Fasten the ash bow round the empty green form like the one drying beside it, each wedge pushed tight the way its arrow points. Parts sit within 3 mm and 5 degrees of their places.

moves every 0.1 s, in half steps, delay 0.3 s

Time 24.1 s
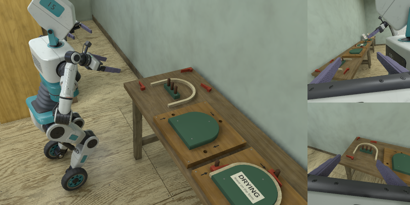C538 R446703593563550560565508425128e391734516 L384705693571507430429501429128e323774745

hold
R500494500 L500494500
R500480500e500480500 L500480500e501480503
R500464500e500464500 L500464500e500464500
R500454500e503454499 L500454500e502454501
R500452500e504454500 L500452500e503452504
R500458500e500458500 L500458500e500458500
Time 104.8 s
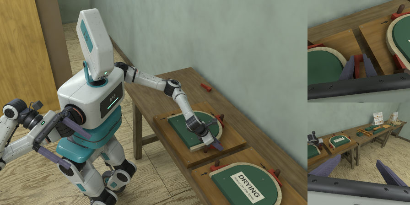C538 R438690418583550474466508406128e344720430 L597776506565575513520500402030e532725570

hold
hold
L500502500
hold
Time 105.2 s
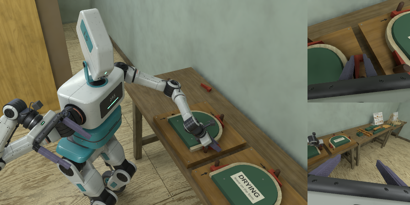C538 R438690418583550474466508406128e344720430 L595777506565575513520500402030e532726570

hold
hold
L509500500499500506500
L519500503497500514500
L528500504495500522500
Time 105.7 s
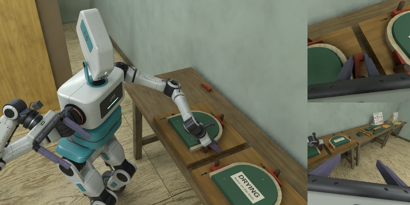C538 R438690418583550474466508406128e344720430 L594777506565575513520500402038e532726570

L531502506495502525500
L529500505496502523500
L521500503495502518500
L511500501
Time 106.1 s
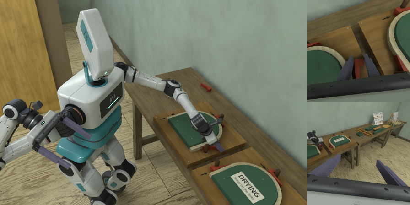C538 R438690418583550474466508406128e344720430 L598777506557581512520500402038e532724569

L503500502499500502500
hold
L500500500500500500474
hold
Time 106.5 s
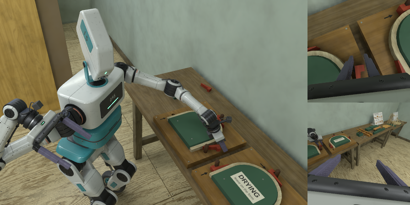C538 R438690418583550474466508406128e344720430 L603778507546588509519500402038e532721565

hold
L500500500
hold
hold
hold
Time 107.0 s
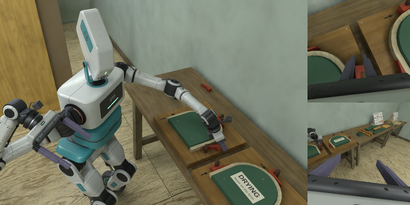C538 R438690418583550474466508406128e344720430 L603778507546588509519500402017e532721565

L497500496
L492500493500498500500
L486500497500492500500
L480500503500486500500
L475500509500480500500
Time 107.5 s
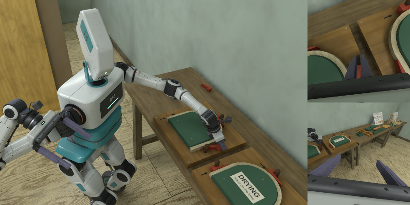C538 R438690418583550474466508406128e344720430 L602778507546588509519500402012e532721565

L473500512500476500500
L473502512500476500500
L471502507500480500500
L469502499501488503500
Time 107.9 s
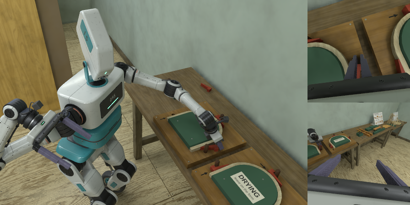C538 R438690418583550474466508406128e344720430 L599777507545588513528500404012e532722564

L472502496501494503500
L474502490499498502500
L476502486
L478502486
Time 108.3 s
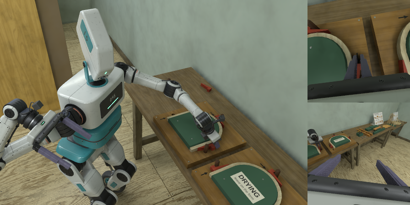C538 R438690418583550474466508406128e344720430 L593777510543588520543500409012e531722564

L478502486
L481504485
L484504484
hold
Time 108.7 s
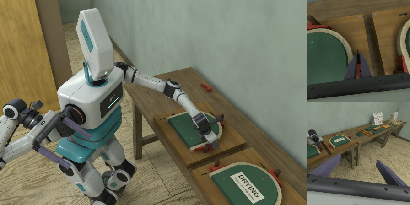C538 R438690419583550474466508406128e344720430 L589777509543588521543500410012e531723564

hold
hold
L499504493
L506502497
L509496500
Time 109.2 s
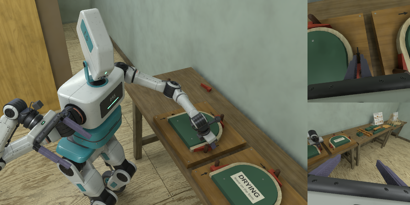C538 R439690419583550474466508406128e344720430 L588777508543588521544500410012e531723564

L511486504
L510470510
L507458516500502500500
L501448528501506498500
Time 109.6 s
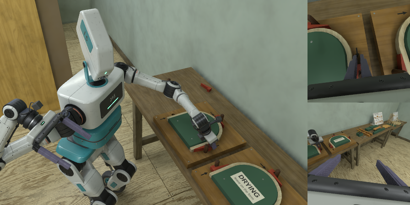C538 R438690418583550474466508406128e344720430 L589776508542588520543500410012e531723564

L494446544502508497500
L487450561502510497500
L482454577502512497500e509480592
L478462589501512498500e502474608
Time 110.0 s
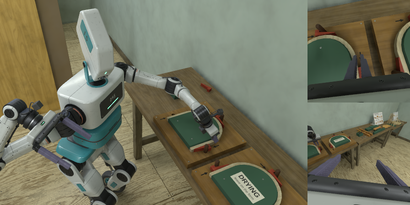C538 R438690418583550474466508406128e344720430 L590768512543588519541500409012e533719568

L474472593501512498500e493482608
L474478593502512497500
L473480595504512497500
L472482596503512499500
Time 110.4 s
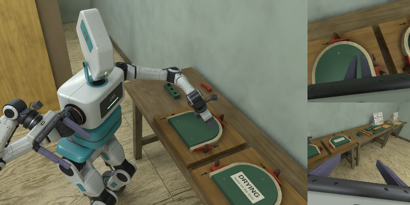C538 R438690418583550474466508406128e344720430 L587758528548586516533499406012e534715588

L472484596501512498500
L473486595501512498500
L473488595501512498500
L473488595502512497500
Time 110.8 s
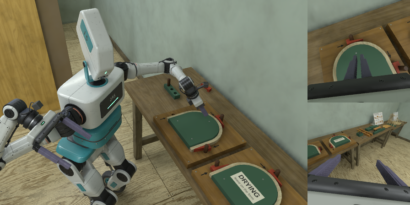C538 R438690418583550474466508406128e344720430 L581753548551585512523500403012e529714611

L471488594502512497500
L473490586501512498500
L476492576501510498500
L484496558501508498500
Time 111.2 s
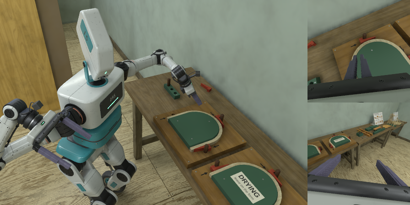C538 R438690418583550474466508406128e344720430 L574750572555583507513500401012e515711634

L490496538
L495498518500502500500
L499500506
hold
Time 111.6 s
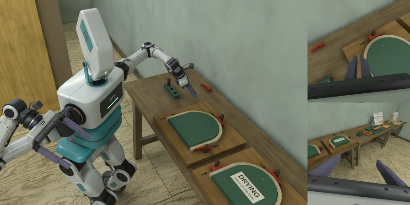C538 R438690418583550474466508406128e344720430 L570749585557582503506500400012e497707649

L500500500
B500500501
B500500508
B500500522
R502500501 L501500503 B500500539
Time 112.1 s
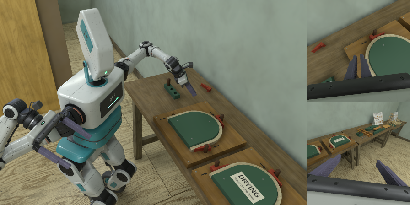C538 R438690418583550474466508406128e344720430 L569748588557582503505500400012e494706651

B500500553
R502500501 L499500502 B500500562
L499500502 B500500567
B500500568
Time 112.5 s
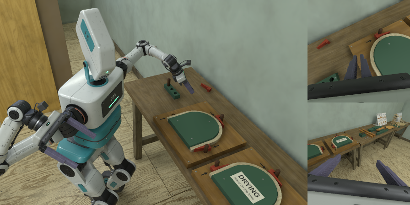C538 R446690420584550479472508404128e350720425 L565748597557582507511500401012e486706655

B500500565
R500500500 B500500558
B500500547
B500500532
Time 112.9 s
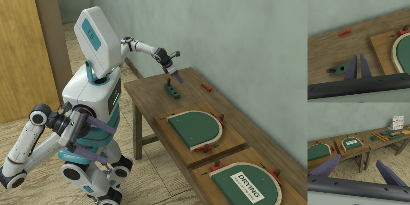C538 R468690427587550496492508401128e373720413 L549748625555582518531500405012e460706666

R498500499 L501500498 B500500516
R497500498 L502500497
hold
hold
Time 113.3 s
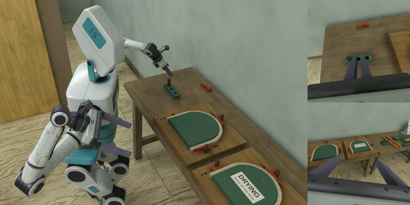C538 R483690435586550509506508400128e391720407 L534748643551582525544500410012e440706670

hold
L499502502
L499508511500498500500
L497516521500496500528
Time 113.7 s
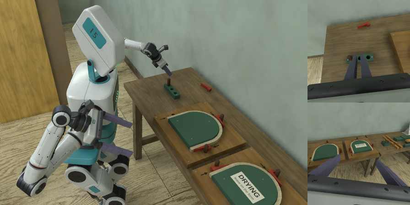C538 R483690435586550510507508401128e392720407 L534748643551582526545500411012e440706670

L495526534499492502500
L492534544499490502500
L494538544499490502500
L496536541500490500500
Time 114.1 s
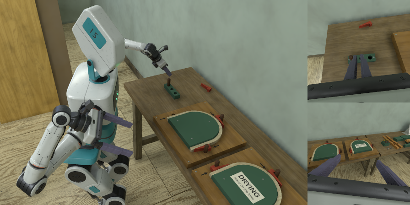C538 R483690435586550510507508401128e392720407 L533751646550582527547500412012e438706670

L499530527500492500500
L500520516
L501510507499498502500
hold
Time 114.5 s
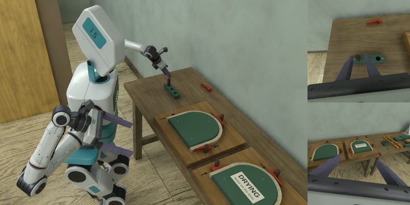C538 R483690435586550510507508401128e392720407 L532759655548583530553500415040e434705670

hold
hold
hold
L503510499
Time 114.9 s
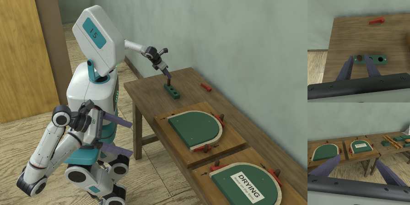C538 R483690435586550510507508401128e392720407 L532761657546583530555500416040e434705670

L506520501
L509528505
L510532508
L509534505
L509530505
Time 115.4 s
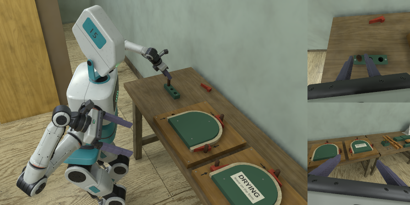C538 R483690435586550510507508401128e392720407 L533763657546583530555500416040e434705670

L505522503
L503514502501500498460
L502508501
L502504501500500500500
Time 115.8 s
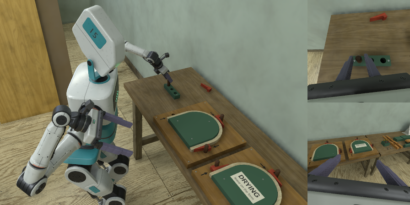C538 R483690435586550510507508401128e392720407 L535770658546583530555500416040e436706670

hold
hold
hold
hold
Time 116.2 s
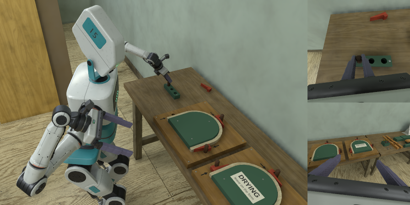C538 R483690435586550510507508401128e392720407 L536772658547583531555500416020e437706670

L500492500
L500482500
L500470500
L499462497
L501454489500504500500
L501450478500506500500
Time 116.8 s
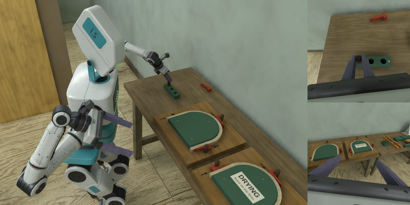C538 R483690435586550510507508401128e392720407 L536769658547583531555500416020e437706670

L503448458500510500500
L504452436500512500500
L505460416500516500500
L507470401499518502500
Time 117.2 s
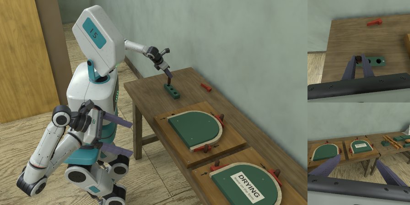C538 R483690435586550510507508401128e392720407 L536759655548583529552500415020e436706670

L508480395500518500500
L507488392500518500500e574512486
L507494392500518500500e578510479
L508498390500518500500e583514473
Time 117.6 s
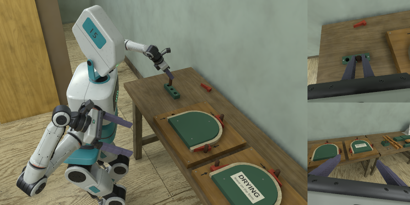C538 R483690435586550510507508401128e392720407 L537751635551583523541500409020e445708669

L506504389499520502500e582512468
L505508391499520502500
L506514394498518499500
L506520398498518499500
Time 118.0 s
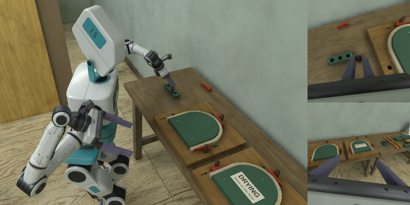C538 R483690435586550510507508401128e392720407 L538750611554583516528500404020e462711665

L505524409500516500500
L504528422500514500500
L503530440498512499500
L503528458498510499500e519510478
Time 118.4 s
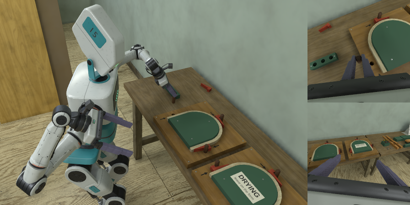C538 R483690435586550510507508401128e391720408 L539753589555583508515500401020e480714655

L500522475500506500500
L501516487500504500500
hold
L500502500
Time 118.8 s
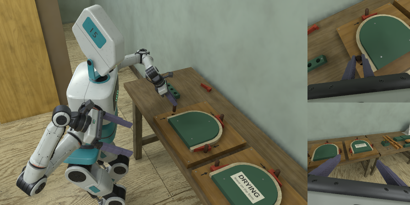C538 R483690435586550510507508401128e391720408 L540759577556583504507500400020e488718647

hold
L500500500
L500502500
L498506499
L496508500
L497512501
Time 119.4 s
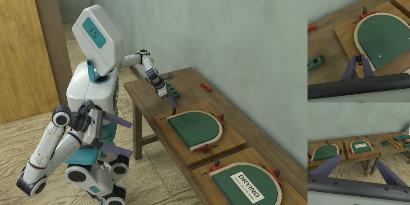C538 R483690435586550510507508401128e391720408 L540761576556583503505500400020e489719646

L497516501499500502500
L500518500
L500518500
L500520500
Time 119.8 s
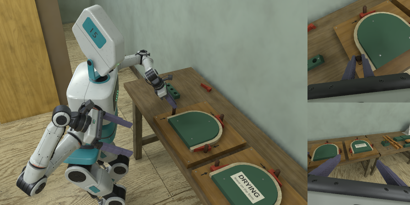C538 R483690435586550510507508401128e391720408 L539762576556583503505500400020e488720647

L498524499
L500528500
L500530500
L500530500
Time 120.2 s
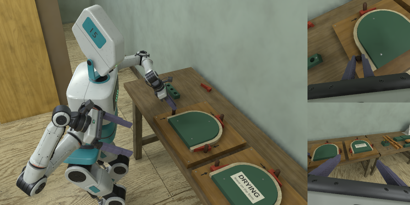C538 R483690435586550510507508401128e391720408 L539766576556583503506500400020e488722647

L501530498
L501528498
L500528500
L500530500
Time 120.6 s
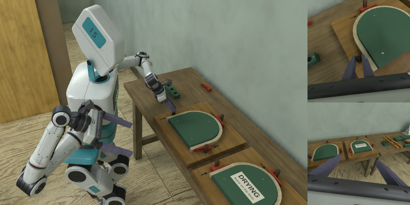C538 R483690435586550510507508401128e391720408 L539771576556583503506500400020e487724647

hold
hold
L500516500500500504500
L500504500499500502513
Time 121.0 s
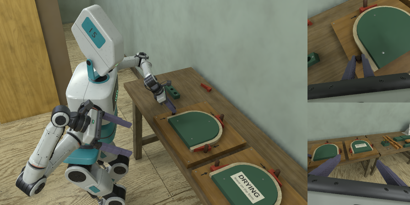C538 R482690435586549510507508401128e391720408 L539771576558582503506500400020e486725647

L500500500500500500500
hold
hold
L498498499
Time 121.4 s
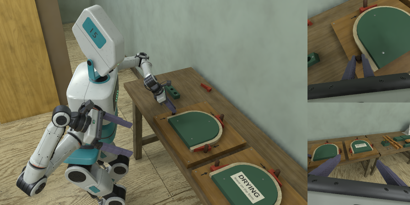C538 R483690435586550510507508401128e391720408 L539771576558582503506500400020e486725647

L496490500
L493480501
L493468505500498500500
L496458511500496500500
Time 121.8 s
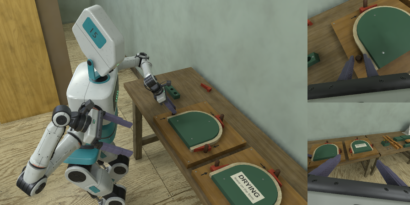C538 R483690435586550510507508401128e391720408 L539771576558582503506500400033e486725647

L510454528500492500500e497472510
L524456548501486498540e488468521
L543464567499482497540
L557476579499480497540
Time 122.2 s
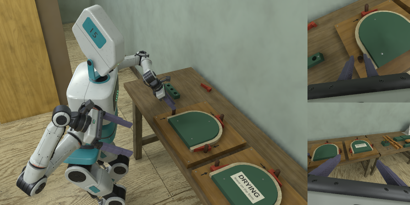C538 R483690435586550510507508401128e391720408 L538763578558582504508500400033e487722648

L564490586502478497540
L568498588502478497540
L569504591502478497538
L569508591502478497500
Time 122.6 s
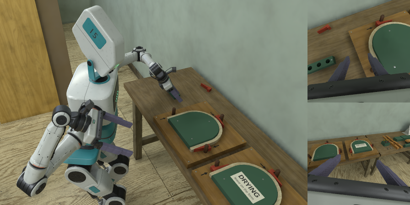C538 R483690435586550510507508401128e392720407 L548757593558581512522499402076e482717653

L568512588502478497500
L568514588502478497500
L569516586502478497500
L567520585502478497500e516500488
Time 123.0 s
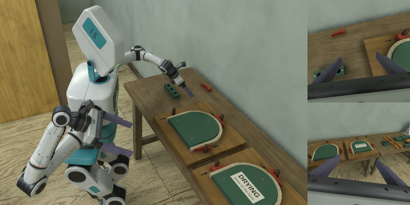C538 R483690435586550510507508401128e392720407 L562757610556580522536500407122e479717655

L567522585503478495500
L568524583503480495500
L566530580502480497500
L561532575502480497500
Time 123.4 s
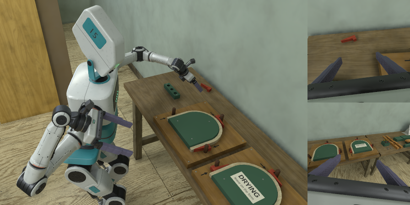C538 R483690435586550510507508401128e392720407 L577761629553579532551500414122e481717653

L554532567504482497500
L547532556504484497500
L537530541502488497500
L527526529502490497500
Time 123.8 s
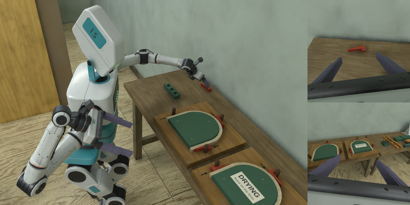C538 R483690435586550510507508401128e392720407 L592768649548577542566500425122e488719647

L517520519
L510514510501496498500
L504508505
hold
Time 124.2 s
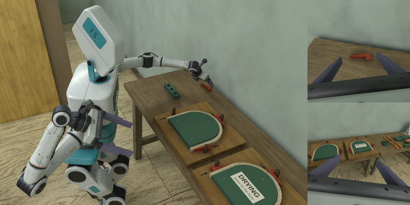C538 R483690435586550510507508401128e392720407 L599774658545576547572500431122e494721640

hold
hold
hold
hold
L503500499
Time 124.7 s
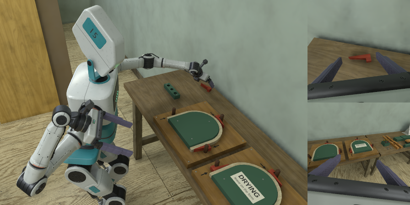C538 R483690435586550510507508401128e392720407 L600775659545576548573500432122e496722638

hold
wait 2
L502508501
L504518505
L507528508
